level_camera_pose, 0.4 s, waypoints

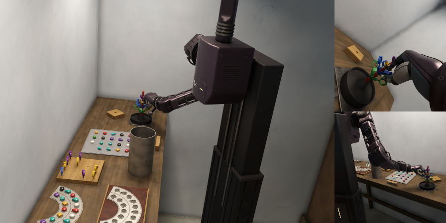R -34 781 1822, -21 75 63, -56 -62 55, 6, tips 13 26 105, 13 53 105, 5 36 62, -9 34 55, -18 34 49. Base. Camera 1740, 4 41 91, 100 -10 0
R492695705479575563444438555006t500500500i500500500m500500500r500500500l500500500 B500500500

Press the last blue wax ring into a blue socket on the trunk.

R491688693478578559437443552006t500499500m500501501l500499501 B501500500
